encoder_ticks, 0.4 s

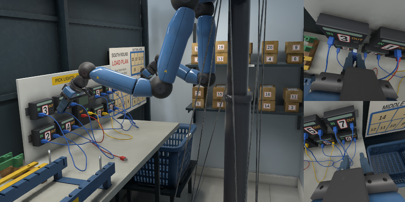R joints 18 -9 124 13 -72 -17, 505 -303 248, 70 0 -71, -1 -100 0, 34. L joints 13 10 100 9 -71 -13, 627 309 223, 65 -1 -76, 0 -100 0, 15. Torso joints 826. Base. Camera -189 1410 495, 33 -93 -19, -94 -33 -3
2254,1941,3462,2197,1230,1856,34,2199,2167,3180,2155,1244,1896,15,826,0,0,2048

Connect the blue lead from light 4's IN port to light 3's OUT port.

2254,1941,3462,2197,1230,1856,34,2197,2171,3175,2154,1247,1898,0,826,0,0,2048
